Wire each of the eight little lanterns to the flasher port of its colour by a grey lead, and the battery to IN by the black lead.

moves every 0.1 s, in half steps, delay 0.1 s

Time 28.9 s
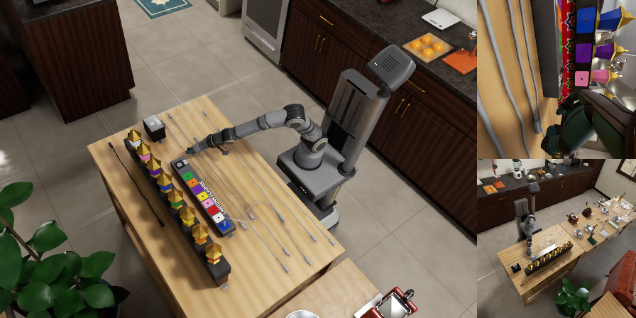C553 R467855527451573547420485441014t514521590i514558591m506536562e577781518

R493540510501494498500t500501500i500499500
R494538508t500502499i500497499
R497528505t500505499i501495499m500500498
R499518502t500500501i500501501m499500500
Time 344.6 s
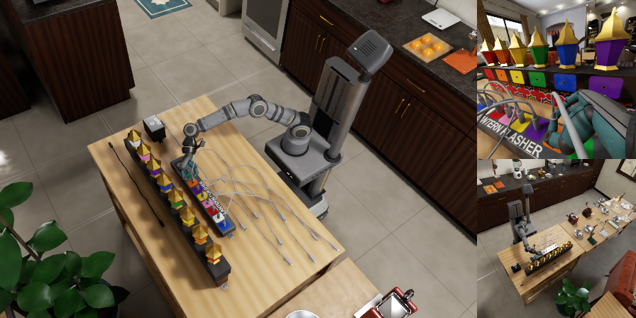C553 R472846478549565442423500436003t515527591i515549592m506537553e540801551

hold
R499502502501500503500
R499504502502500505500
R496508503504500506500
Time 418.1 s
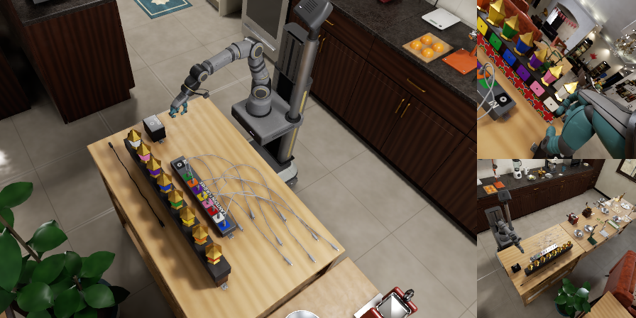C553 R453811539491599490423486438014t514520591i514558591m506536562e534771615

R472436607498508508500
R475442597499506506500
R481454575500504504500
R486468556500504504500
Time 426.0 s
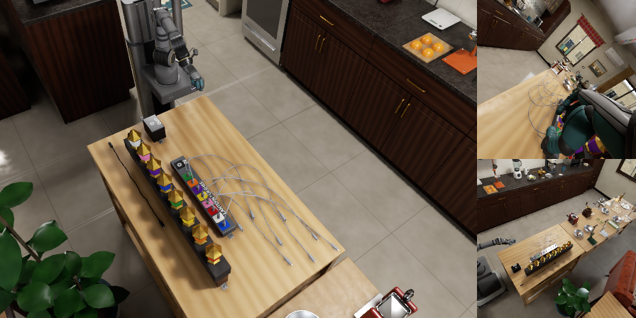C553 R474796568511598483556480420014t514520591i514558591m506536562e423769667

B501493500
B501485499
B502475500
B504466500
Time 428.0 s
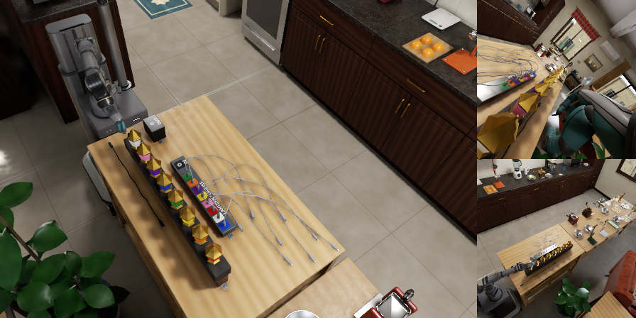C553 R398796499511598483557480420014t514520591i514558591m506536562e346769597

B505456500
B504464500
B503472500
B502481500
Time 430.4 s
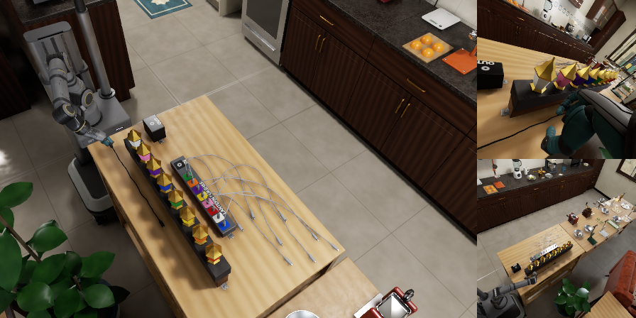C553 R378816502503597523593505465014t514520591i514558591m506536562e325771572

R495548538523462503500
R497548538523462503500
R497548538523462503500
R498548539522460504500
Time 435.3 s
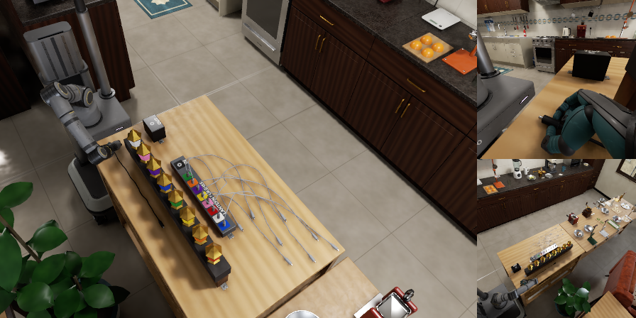C553 R369864536456573552581507558007t514521591i516544591m506536562e324788542

Rt500508497i500497497m500500498
Rt501510496i501495496m500500497
hold
Rt500506497m500500497
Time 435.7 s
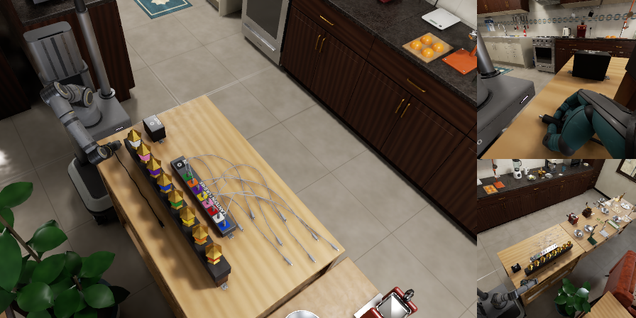C553 R369864536456573552581507558004t515524590i516545591m505537561e324788542

Rm500500497
hold
Rm500500497
hold
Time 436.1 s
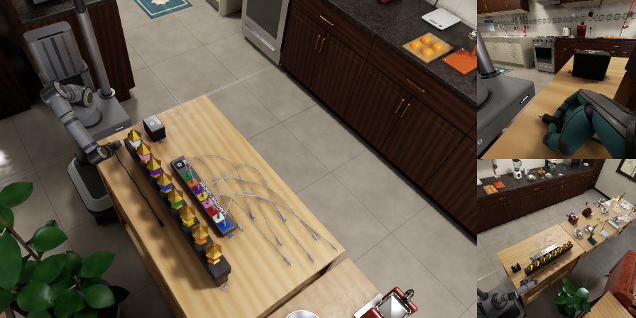C553 R368864536456573552581507558003t515525590i516545591m506537557e324788542

hold
Rm500500498
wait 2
Rm500501498
hold
R500496500t500508496i502491495
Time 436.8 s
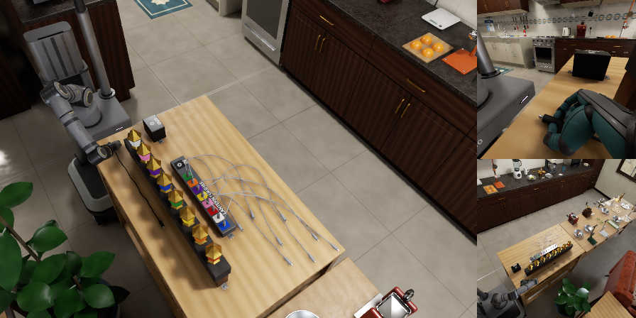C553 R368864536456573552581507558004t515525590i516545591m506538553e324788542

R498484499i502490494
R497466496498506499500
R493448492493514496500t501504497i502492495
R489432486487524494500t500501499i501495497
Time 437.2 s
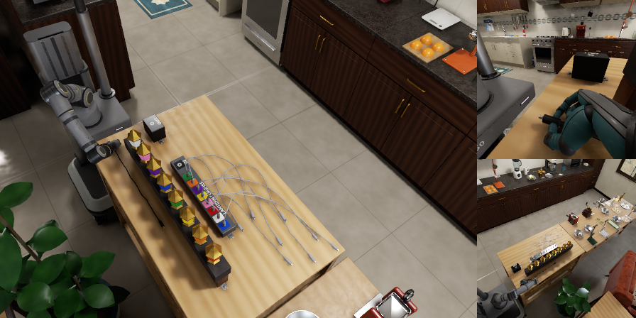C553 R368861536457574552582508557004t514526590i516546591m506538553e323787544

R485420481481532493500
R484412479478536491500
R481408479476538490500
R481408479477538488500
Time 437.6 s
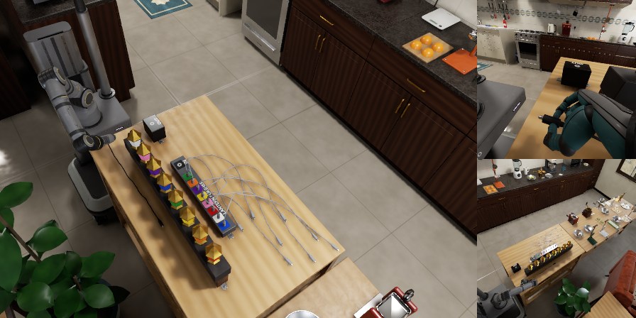C553 R366848533470581550591509540004t514525590i516546591m506538553e321778555

R479408479477538488500t501503498i501494496
R480408477477538488500t501505498i501493496
R479408474476540490500t501506497i501491495
R478408471477540488500t501507496i501490494
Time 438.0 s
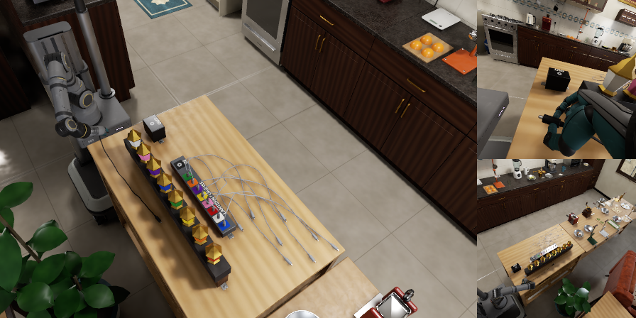C553 R364834529485588544598507520004t514525590i516546591m506538553e323771572

R477408471477538488500t501508496i501489493
R474408467477538488500i500489492
R472408466477538488500
R471408463477540488500
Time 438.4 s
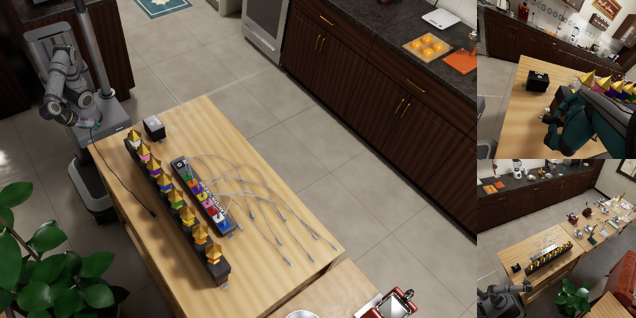C553 R360817523501595531600501494003t514526590i516545591m506538553e328769584

R471408463477538488500
R470408461476538490500
R470410461476538490500
R470410461476540490500t501504497i501492495e517502515
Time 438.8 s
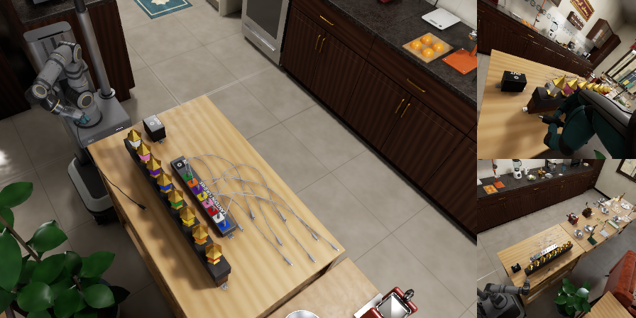C553 R355801517513598516596492472003t514526590i516545591m506538553e332769590

R470410461477540488500t501501499i501495497e517502511
R471410459477540488500
R471410459477538488500t501502498i501494496
R471410459477538488500t501504497i501492495
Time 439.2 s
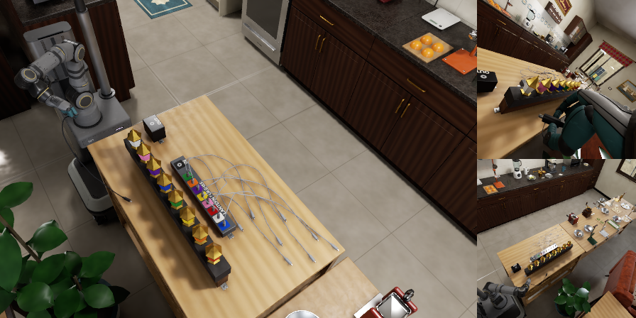C553 R351786510521598498586481452004t515525591i516546591m506538553e334769592

R470410461475538488500t501506497i501491495
R471410459474538489500t501507497i502490494
R471412459474540489500t501508496i502489493
R470414456476540490500
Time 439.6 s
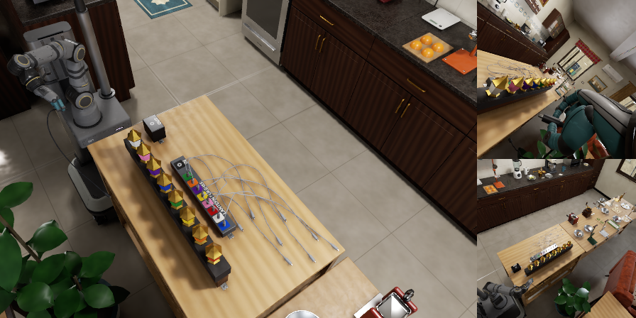C553 R347772503524595482574470440004t515526590i517545591m506538553e334769593

R470414456475540488500
R470414456475538488500t500508496
R470414456475538488500
R471414454474538489500
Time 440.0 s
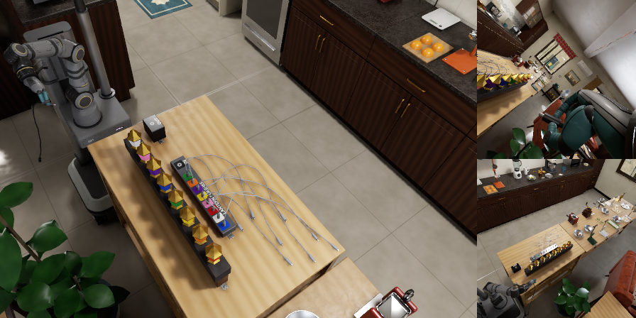C553 R341756495524589461554454429003t516526590i516545591m506538553e334769592

R471416454474540489500e498500481
R472416453474540489500e496500480
R472416453476540490500
R472416453476538490500
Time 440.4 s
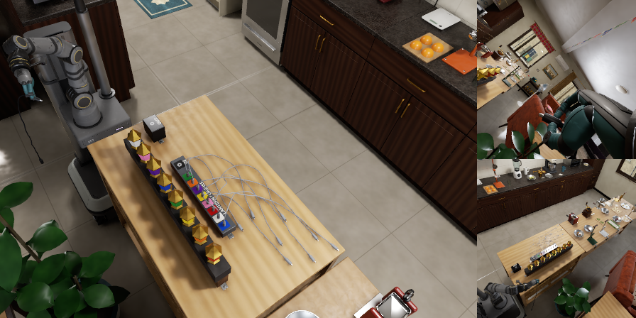C553 R336741487518581444534441426003t515526590i516545591m506538553e333769589

R472416453476538490500
R475418456474538489500
R476422459476536490500
R479432465478530491500
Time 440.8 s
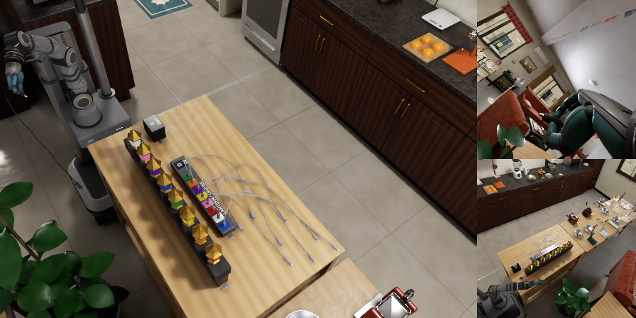C553 R331727479508572431514430430003t515526590i516545591m506538553e327769583

R482448473483522494500
R487466480489514495500
R494482490495508497500
R498494495
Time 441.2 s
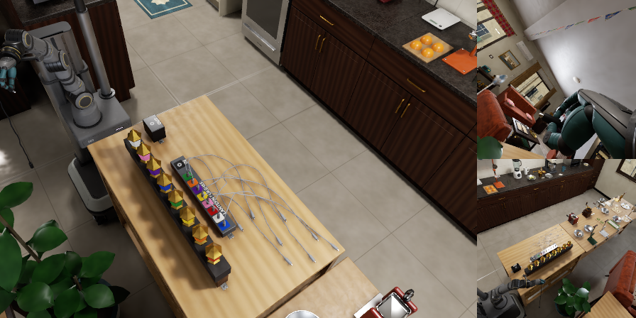C553 R328719474502565424502424435003t515526590i516545591m506538553e321770575

hold
hold
hold
hold
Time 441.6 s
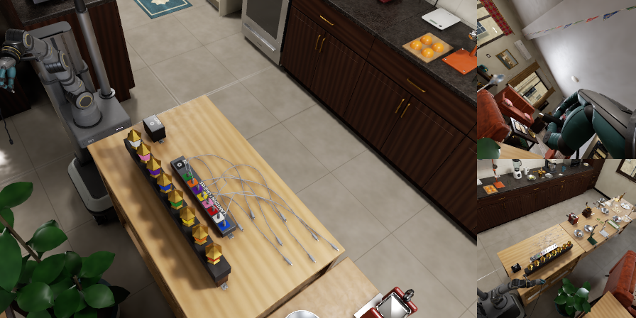C553 R328718474501564424501424436003t515526590i516545591m506538553e321770574

hold
Rt499508496i502489492
hold
hold
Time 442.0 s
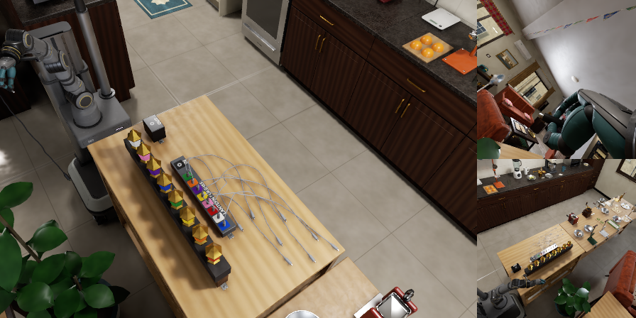C553 R328718474501564424501424436003t515526590i516545591m506538553e321770574

hold
hold
hold
hold
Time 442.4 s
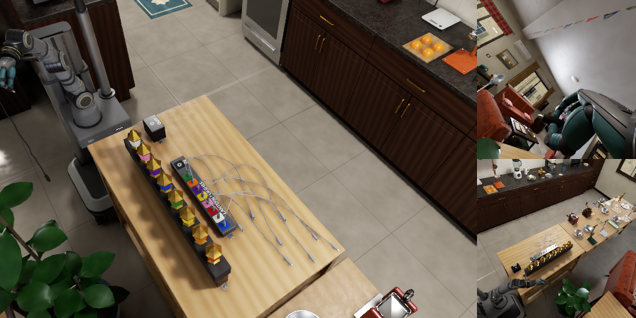C553 R328718474501564424501424436003t514526590i517545591m506538553e321770574

hold
hold
hold
hold
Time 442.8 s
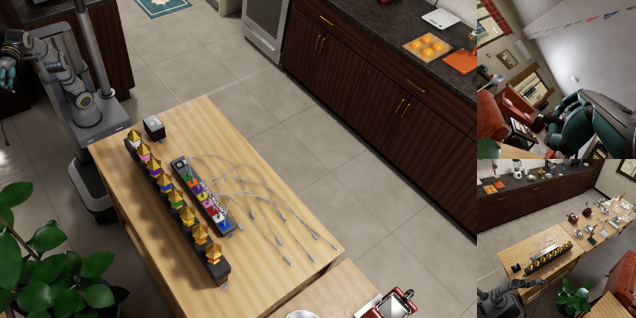C553 R328718474501564424501424436003t513526590i517545591m506538553e321770574

hold
Rt502508497i501488492
hold
B499503500
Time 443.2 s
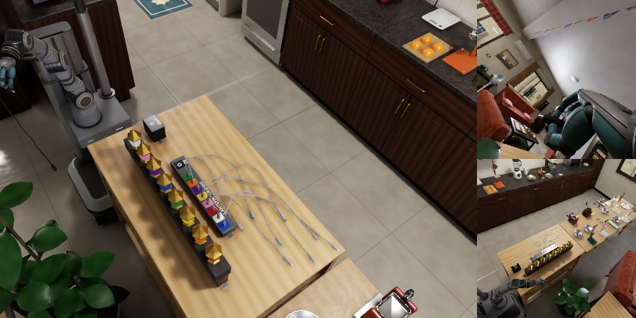C553 R328718474501564424501424436003t514526591i517545591m506538553e321770574

B496510500
R503500499 B493519500
B489529500
B486538500
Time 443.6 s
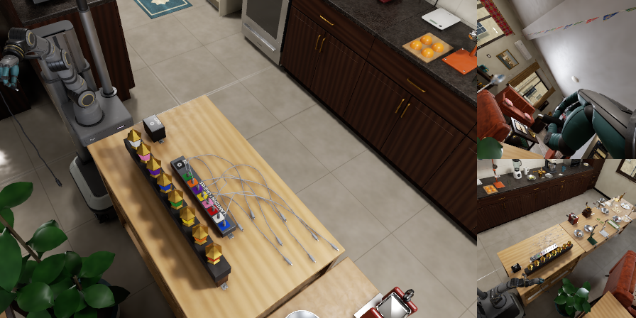C553 R329719477501565424501424435004t514526591i517545591m506538553e323770577

Rt502508496i502489492 B483546499
Rt501504498i501492494 B481553499
Rt501501499i501495496 B479559499
B477564500
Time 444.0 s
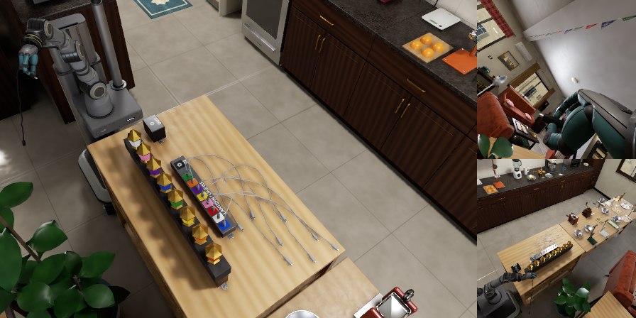C553 R342719494501565424501424435004t515525591i516545591m506538553e333770592

B475568499
R500500500 B474570499
B474571499
B474571500
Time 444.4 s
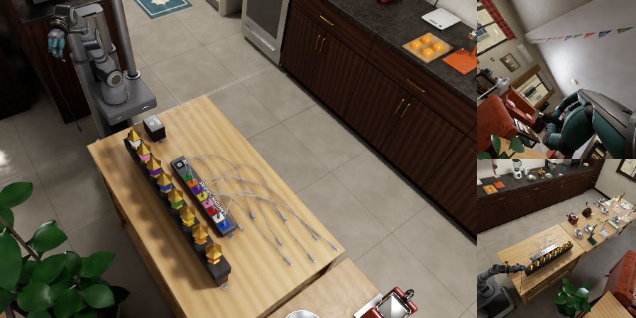C553 R358718518501564424501424436005t515525591i517546591m506538553e350770616

B475569499
B476566499
B477561499
B479556500
